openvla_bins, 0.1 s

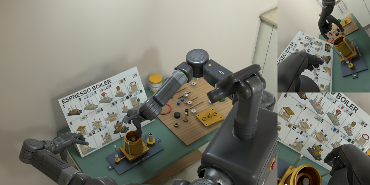R -20 157 1498, -1 76 65, -50 -57 66, 53, tips 15 -1 125, 15 90 125, 6 44 74, -10 40 66, -22 39 60. L -257 247 1363, 24 57 79, -60 73 -34, 96, tips 15 12 123, 21 -106 124, 4 -106 125, -13 -107 122, -28 -104 102. Base. Camera 1281, -6 -75 -66

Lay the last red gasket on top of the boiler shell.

137 123 142 128 128 128 108 128 131 124 129 124 122 128 128 128 128 128 128 128 128 128 128 128 128 128 128 128 255 128 128 128 128 128 128 128 128 128 128 128 128 128 128 128 128 128 128
